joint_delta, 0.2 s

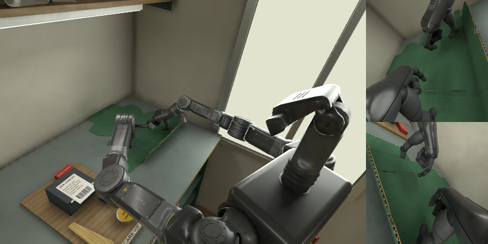R joints 75 12 -63 32 95 -52 -59, 707 -93 879, 18 8 -98, 49 86 16, 29, tips 16 16 107, 16 77 108, 7 44 74, -10 41 66, -22 39 60. L joints 75 16 -68 53 67 -55 -2, 672 67 885, 0 -1 -100, -82 58 0, 44, tips 11 -8 120, 15 -92 123, 6 -44 75, -10 -40 66, -21 -39 60. Torso joints 289. Base. Camera -60 448 1621, 59 -56 -58, -60 -79 14

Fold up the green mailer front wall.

R471544473581503531532501t500500500i500500500m500500500r500500500l500500500 L542524513567502433544501t503502501i500503500m500500501r500500500l500500501 B500500500
